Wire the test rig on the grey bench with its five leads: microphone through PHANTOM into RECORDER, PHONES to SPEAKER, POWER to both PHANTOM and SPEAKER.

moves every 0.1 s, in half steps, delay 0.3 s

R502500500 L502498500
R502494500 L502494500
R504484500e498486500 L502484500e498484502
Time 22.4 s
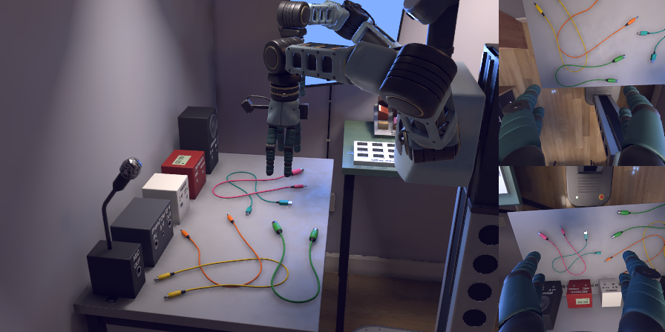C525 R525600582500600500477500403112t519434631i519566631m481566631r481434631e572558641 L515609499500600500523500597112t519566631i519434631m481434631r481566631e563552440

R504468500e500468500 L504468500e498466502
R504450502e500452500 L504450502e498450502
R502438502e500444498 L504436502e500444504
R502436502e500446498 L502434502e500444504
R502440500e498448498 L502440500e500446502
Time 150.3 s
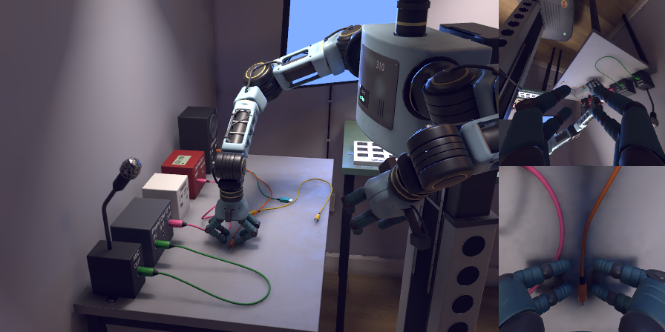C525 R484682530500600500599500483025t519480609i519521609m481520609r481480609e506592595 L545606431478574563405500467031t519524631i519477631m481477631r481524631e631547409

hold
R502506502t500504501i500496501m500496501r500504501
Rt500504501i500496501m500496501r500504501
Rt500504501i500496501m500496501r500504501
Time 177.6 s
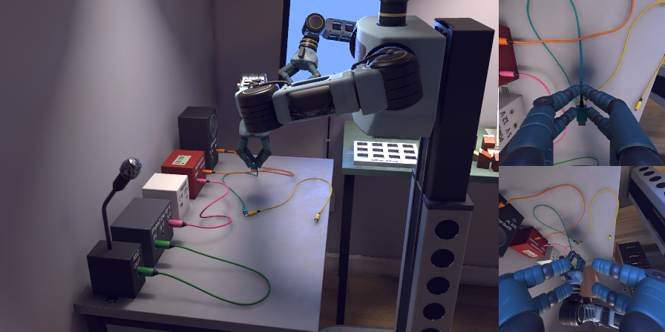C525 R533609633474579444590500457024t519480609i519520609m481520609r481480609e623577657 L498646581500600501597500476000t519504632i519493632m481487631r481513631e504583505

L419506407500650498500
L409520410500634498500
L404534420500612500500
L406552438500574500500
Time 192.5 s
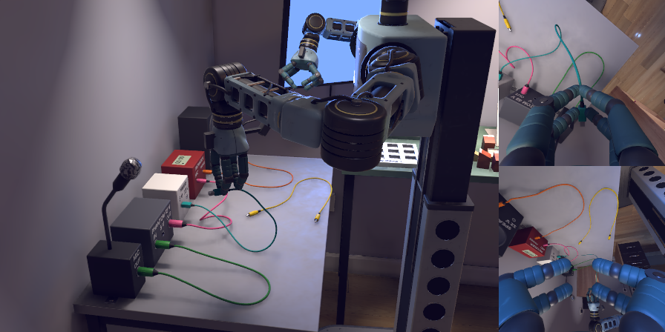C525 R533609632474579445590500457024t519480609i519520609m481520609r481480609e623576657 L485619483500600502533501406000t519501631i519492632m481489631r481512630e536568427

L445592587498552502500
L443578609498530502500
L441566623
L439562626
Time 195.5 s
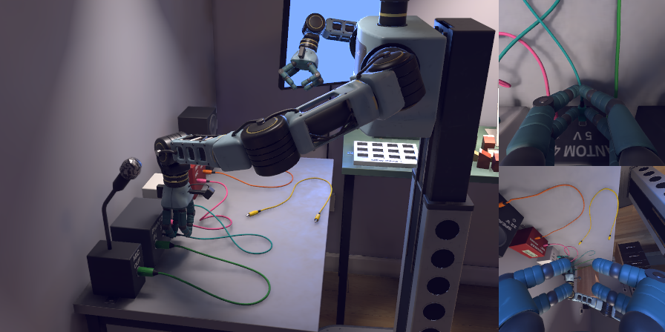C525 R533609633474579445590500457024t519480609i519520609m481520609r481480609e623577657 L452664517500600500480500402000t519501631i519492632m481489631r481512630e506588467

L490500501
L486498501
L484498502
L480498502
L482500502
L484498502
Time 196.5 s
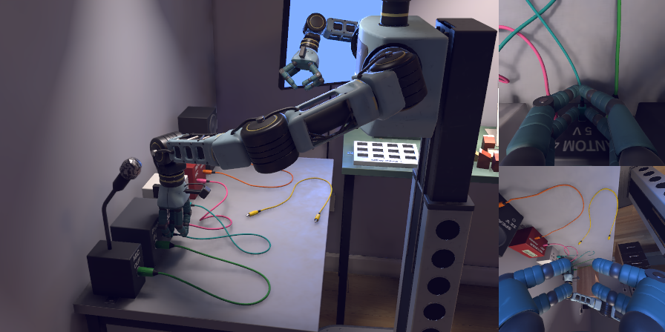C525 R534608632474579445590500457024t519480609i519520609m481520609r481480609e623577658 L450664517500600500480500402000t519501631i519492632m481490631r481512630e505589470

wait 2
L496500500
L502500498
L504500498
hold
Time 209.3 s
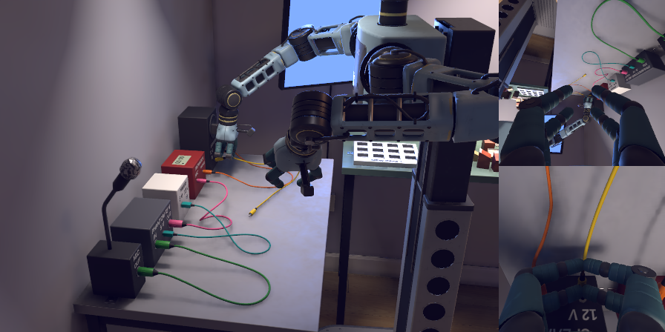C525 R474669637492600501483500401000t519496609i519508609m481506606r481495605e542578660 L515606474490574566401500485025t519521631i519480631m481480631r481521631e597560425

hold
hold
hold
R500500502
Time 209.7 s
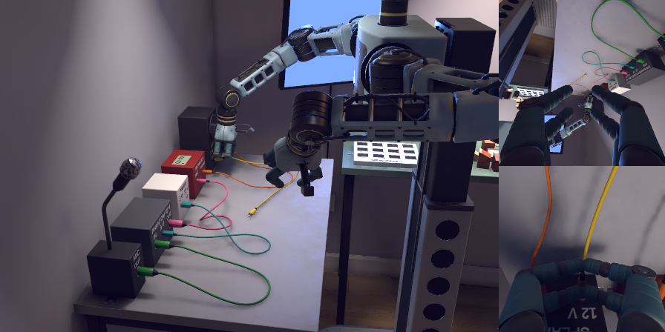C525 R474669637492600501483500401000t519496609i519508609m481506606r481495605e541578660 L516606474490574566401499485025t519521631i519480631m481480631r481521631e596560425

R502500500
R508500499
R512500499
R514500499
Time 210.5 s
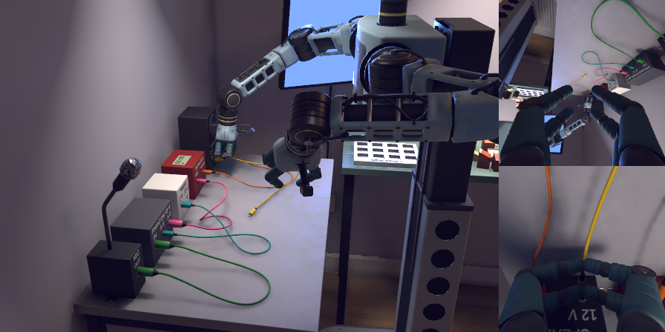C525 R475669637492600501483500401000t519496609i519508609m481506606r481495605e543578661 L515606474490574566401500485025t519521631i519480631m481480631r481521631e597560425

hold
R506500497
R513500493500502498500
R525500487500504496500
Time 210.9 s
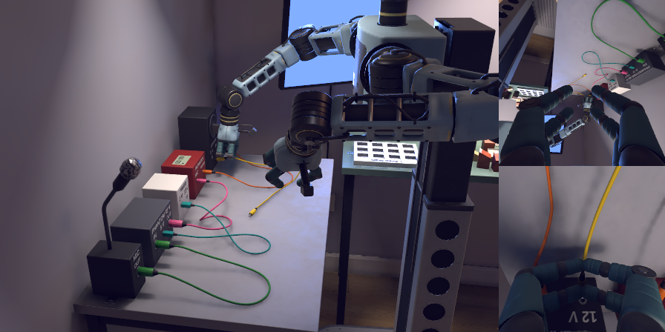C525 R476669636492600501483500401000t519496609i519508609m481506606r481495605e543578661 L515606474490574566401500485025t519521631i519480631m481480631r481521631e597560425

R538498480500506496500
R547498477499506494500
R549500473499506494500
R551504473499506494500e509494507
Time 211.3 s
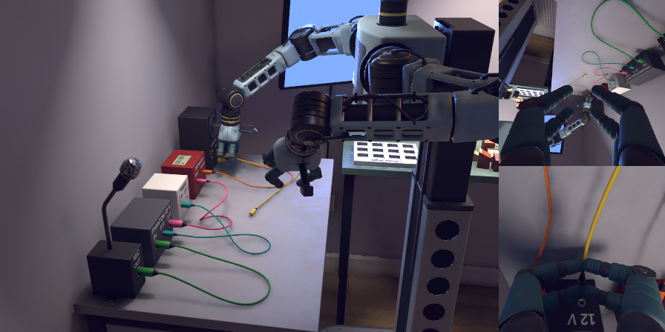C525 R478669635493600501482500402000t519496609i519508609m481506606r481495605e544577662 L515606474490574566401500485025t519521631i519480631m481480631r481521631e597560426

R551512473499506494500
R547522475499506494500
R540532478497506494500
R528538485
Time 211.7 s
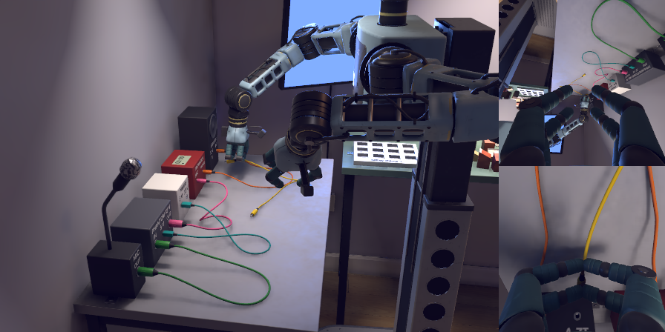C525 R486669631496600501478500402000t519496609i519508609m481506606r481495605e546577663 L515606474490574566401500485025t519521631i519480631m481480631r481521631e597560425

R517540492
R508532497
R504522498
hold
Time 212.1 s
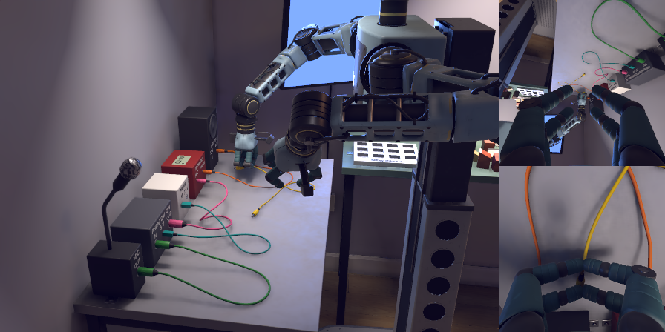C525 R492674627499600500475500403000t519496609i519508609m481506606r481495605e547578663 L515606474490574566401500485025t519521631i519480631m481480631r481521631e597560425

R502506500i500490493m500496497r500504498
R502502500t500504498i500493496m500499500r500500501
Ri500494497m500500501
Ri500493496m500498500
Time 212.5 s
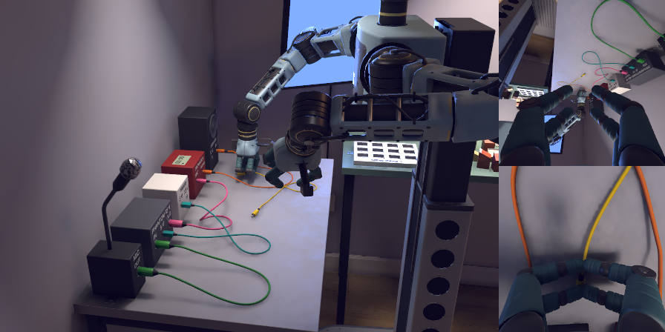C525 R493678627500600500475500403000t519496609i519508609m481506606r481495605e546580662 L515606474490574566401500485025t519521631i519480631m481480631r481521631e597560425

Rt500506496i500491494m500496498r500502500
Rt500505496i500493495m500497498r500501500
Ri500492495m500497498r500502500
Rr500501500
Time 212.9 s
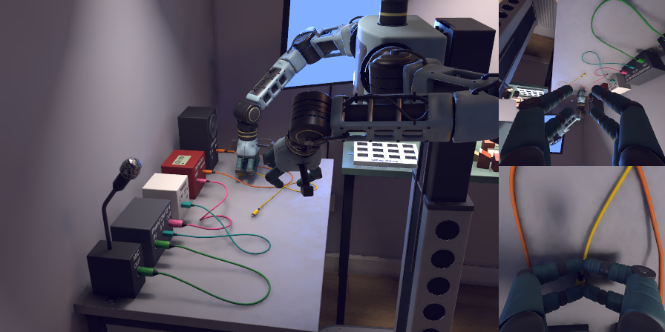C525 R493679626499600500475500403000t519496610i519508610m481507607r481495605e546580662 L515606474490574566401500485025t519521631i519480631m481480631r481521631e596560425

Rt500498498i500498497m500502500r500496502
Rt500490499i500507499m500509501r500489503
Rt500485500i500512500m500513502r500486504
Rt500486500i500513500r500486504
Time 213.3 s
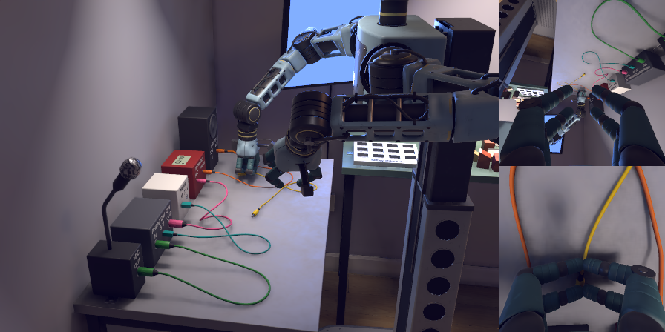C525 R493679626499600500475500403000t519496610i519508610m481507607r481495605e546580662 L515606474490574566401500485025t519521631i519480631m481480631r481521631e597560425

Rt500492500i500508500r500492502
hold
Rr500499500
hold
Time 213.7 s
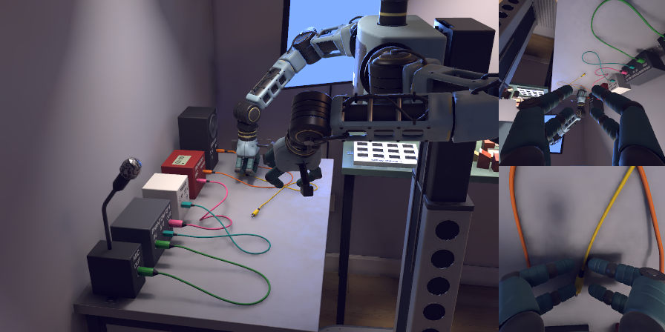C525 R493679627500600500475500403022t519481609i519519609m481518609r481482609e546580662 L515606474490574566401500485025t519521631i519480631m481480631r481521631e597560425

hold
R502498500
R502494500
R502490500
R502488500
R502490500
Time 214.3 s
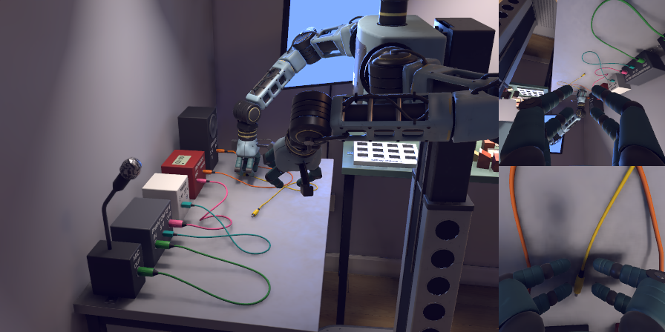C525 R493679626500600500475500403025t519479609i519521609m481520609r481480609e546580662 L515606474490574566401500485025t519521631i519480631m481480631r481521631e597560425

hold
hold
hold
R502498500500508500500
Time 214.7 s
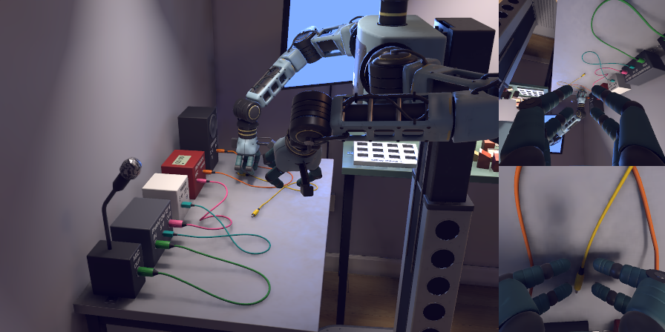C525 R493677626500600500475500403025t519479609i519521609m481520609r481480609e546580663 L515606474490574566401500485025t519521631i519480631m481480631r481521631e597560425

R502498500500518500500
R502502500500530500500
R502508500500536500500
R502518498500530500500
R502526498500518500500
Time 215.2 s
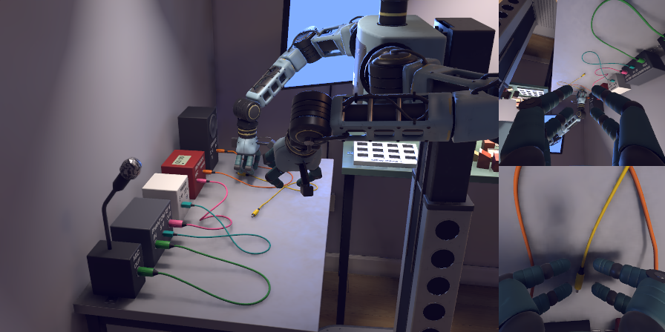C525 R493677626500600500471500404025t519479609i519521609m481520609r481480609e546580663 L515606474490574566401500485025t519521631i519480631m481480631r481521631e597560425

R502526500500508500500
R502522500
hold
R502506502
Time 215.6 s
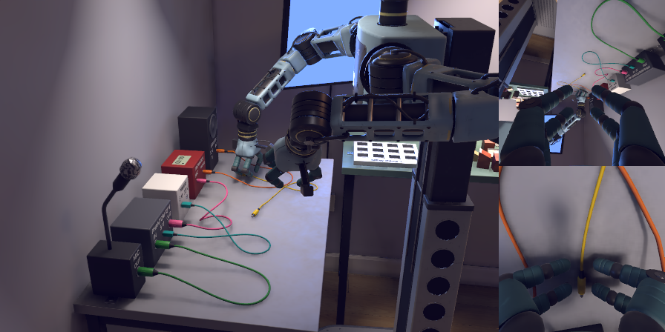C525 R493680626500600500455500411025t519479609i519521609m481520609r481480609e545582661 L515606474490574566401500485025t519521631i519480631m481480631r481521631e597560425

hold
Ri500500501m500501501
Rt500500501
hold
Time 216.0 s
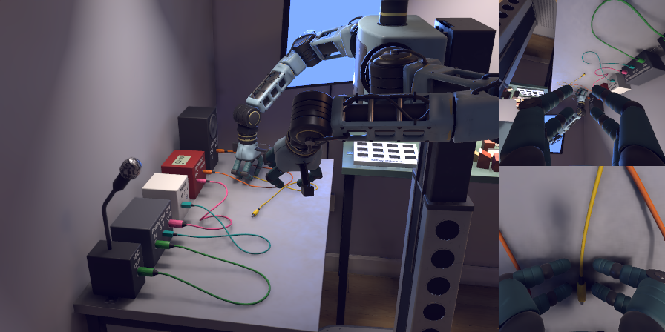C525 R493682626500600500454500411025t519480609i519520609m481520609r481480609e545583661 L516606473490574566401499485025t519521631i519480631m481480631r481521631e597560425

Rt500504501i500496501m500496501r500504501
R502506502
Rt500505500i500495500m500495500r500505500
Rt500505500i500495500m500495500r500505500
Rt500505500i500495500m500495500r500505500
Rt500504501i500496501m500496501r500504501
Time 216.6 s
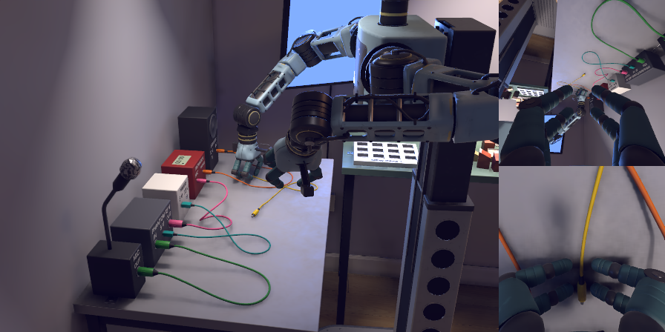C525 R493682626500600500454500411019t519483609i519518609m481517609r481482609e545583661 L516606473490574566401500485025t519521631i519480631m481480631r481521631e596560425

R502506500t500504501i500496501m500496501r500504501
Rt500504501i500496501m500501501r500499501
Rt500505501i500496501
Rt500505500i500495500
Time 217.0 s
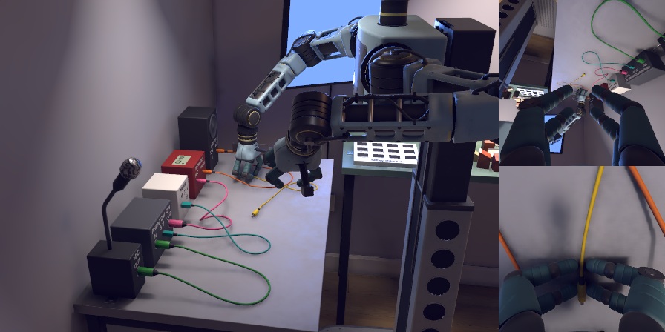C525 R493682626500600500454500411008t519489608i519512608m481512608r481487608e545583661 L515606473490574566401500485025t519521631i519480631m481480631r481521631e597560425

Rt500505500
Rt500500499i500499500m500499500r500501500
Rt500502498i500495497m500495498r500505498
Rt500505496i500491494m500491495r500509495
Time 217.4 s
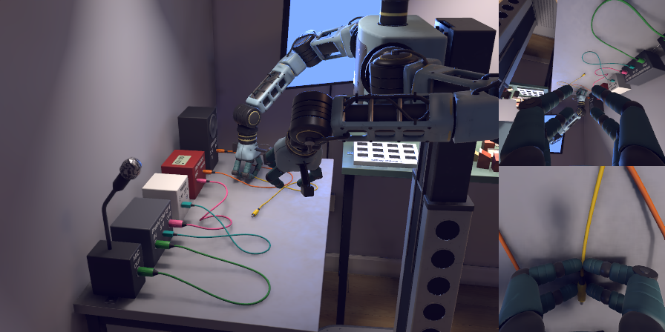C525 R493682626500600500454500411000t519494609i519509609m481513609r481487609e545583661 L516606473490574566401500485025t519521631i519480631m481480631r481521631e597560425

Rt500507495i500489492m500489493r500511493
hold
hold
R504500502
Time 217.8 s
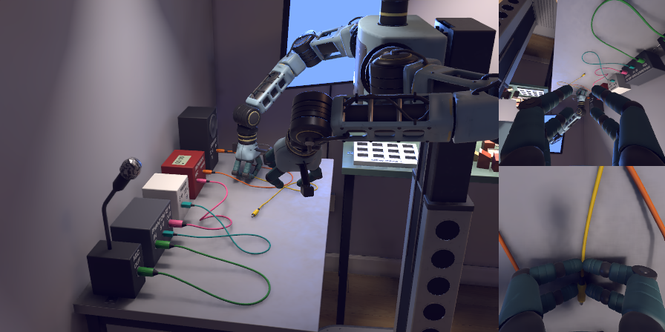C525 R493682626500600500454500411000t519494608i519508608m481511608r481489608e545583661 L516606473490574566401500485025t519521631i519480631m481480631r481521631e597560425

R506492503
R506480503
R504464502500498500500e507478511
R500448504500490500500
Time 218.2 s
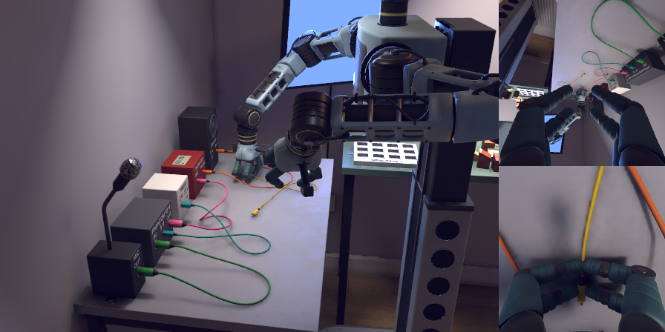C525 R494682626500600500454500411000t519495608i519507608m481510608r481489608e545583661 L515606474490574566401500485025t519521631i519480631m481480631r481521631e597560425

R493440509500480500500
R482440520500466500500
R469450531500456500500
R456466538500456500500
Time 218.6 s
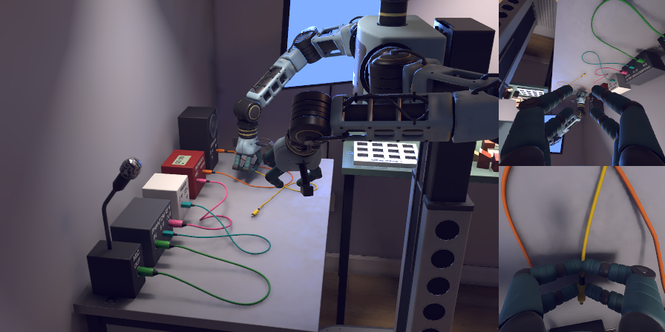C525 R493674627500600500458500409000t519495608i519507608m481510608r481489608e547579663 L515606474490574566401500485025t519521631i519480631m481480631r481521631e597560425

R450486537500464500500
R451500531500476500500
R456510522
R467512513
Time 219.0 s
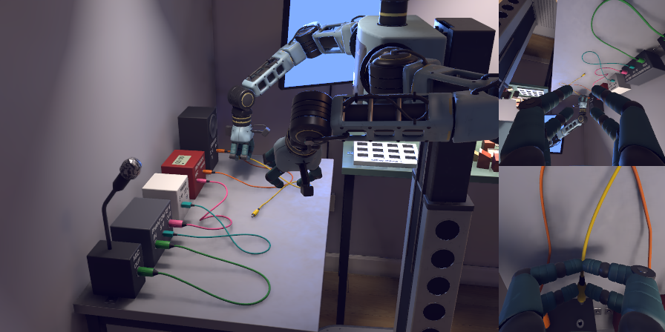C525 R488668632500600500479500402000t519495608i519507608m481510608r481489608e547576664 L515606474490574566401500485025t519521631i519480631m481480631r481521631e597560425

R479510506
hold
R498502502
hold
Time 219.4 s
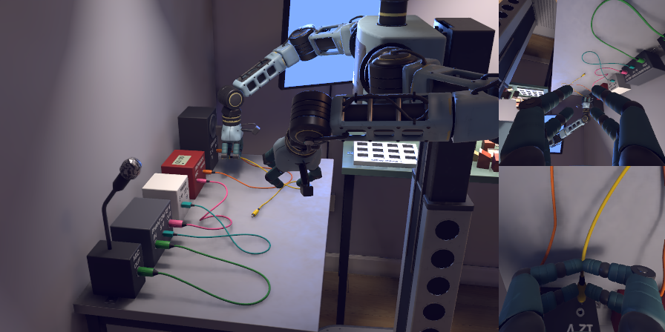C525 R480670635500600500487500401000t519495608i519507608m481510608r481489608e542578661 L515606474490574566401500485025t519521631i519480631m481480631r481521631e597560426

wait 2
R500500500
R498500500500502500500
R492500501500504500500
R488500503
R483500504
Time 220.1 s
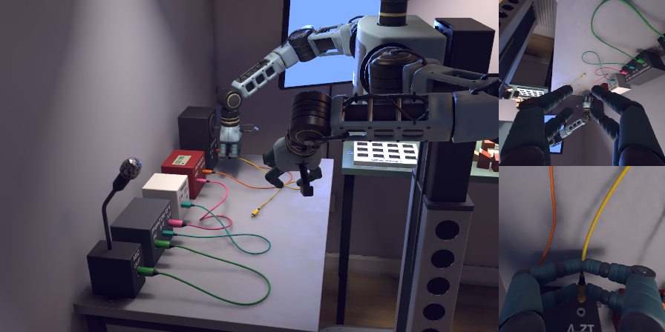C525 R479670636500600500486500401000t519495608i519507608m481510608r481489608e542578660 L515606474490574566401500485025t519521631i519480631m481480631r481521631e597560426

R484498502
R481498504
R483498504502500502500
R487500505
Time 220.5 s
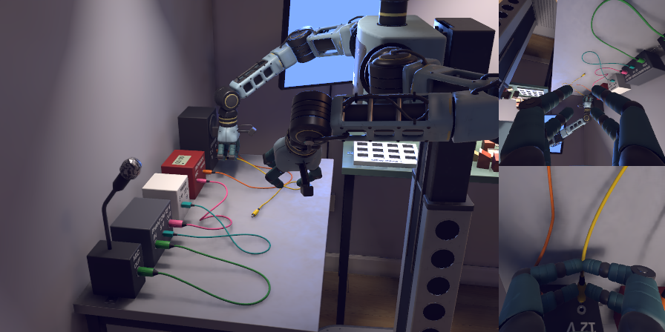C525 R477670636500600500485500401000t519495608i519507608m481510608r481489608e540579659 L515606474490574566401500485025t519521631i519480631m481480631r481521631e597560426

R492500501
hold
hold
hold
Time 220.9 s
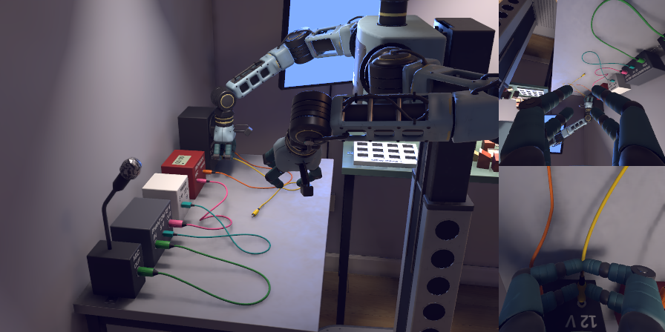C525 R474670636499600501485500401000t519495608i519507608m481510608r481489608e539579658 L515606474490574566401500485025t519521631i519480631m481480631r481521631e597560426

R498498502t500507495i500489492m500489492r500512492
R496498502t500510492i500485487m500484487r500516487
R490498503t500510491i500484485m500484486r500516486e489496493
R486500503t500510491r500516486
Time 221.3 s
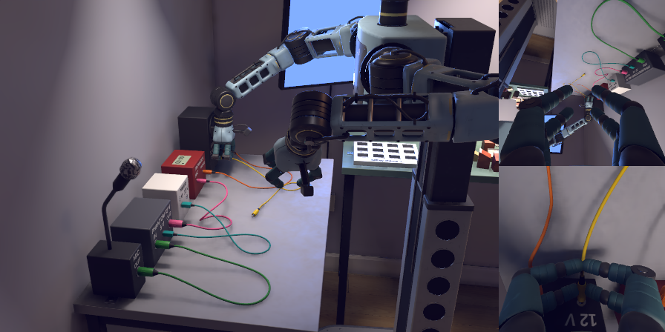C525 R474670636499600501485501401000t519495608i519507608m481510608r481489608e539579657 L515606474490574566401500485025t519521631i519480631m481480631r481521631e597560425

R481500504m500484486
R481500504i500485486
R483500504
hold
